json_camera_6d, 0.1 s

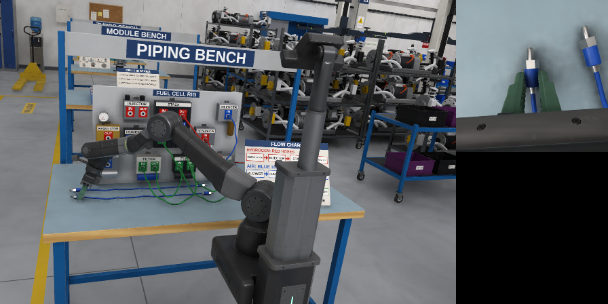R -623 185 1680, -48 85 21, -14 -30 94, 15. Base. Camera 753, 11 -95 -30
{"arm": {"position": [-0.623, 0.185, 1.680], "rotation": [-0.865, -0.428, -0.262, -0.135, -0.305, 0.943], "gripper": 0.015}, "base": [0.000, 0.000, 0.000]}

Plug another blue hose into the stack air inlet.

{"arm": {"position": [-0.633, 0.156, 1.666], "rotation": [-0.854, -0.457, -0.250, -0.108, -0.314, 0.943], "gripper": 0.000}, "base": [0.000, 0.000, 0.000]}
